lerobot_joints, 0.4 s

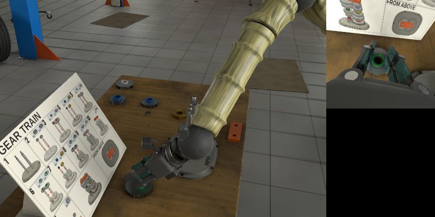R joints 125 -13 28 82 -88 -48 -63, 927 78 44, 65 -31 -70, -44 -90 -1, 34. Torso joints 510. Base. Camera 885 859 688, -3 -88 -48, -100 3 1
{"j1.pos": 124.8, "j2.pos": -12.6, "j3.pos": 28.5, "j4.pos": 82.4, "j5.pos": -88.1, "j6.pos": -47.8, "j7.pos": -63.0, "grip.pos": 31, "t1.pos": 510.1, "forward.pos": 0.0, "left.pos": 0.0, "turn_left.pos": 0.0}

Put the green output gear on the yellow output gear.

{"j1.pos": 125.5, "j2.pos": -12.4, "j3.pos": 28.7, "j4.pos": 82.7, "j5.pos": -87.5, "j6.pos": -47.9, "j7.pos": -63.5, "grip.pos": 20, "t1.pos": 510.3, "forward.pos": 0.0, "left.pos": 0.0, "turn_left.pos": 0.0}
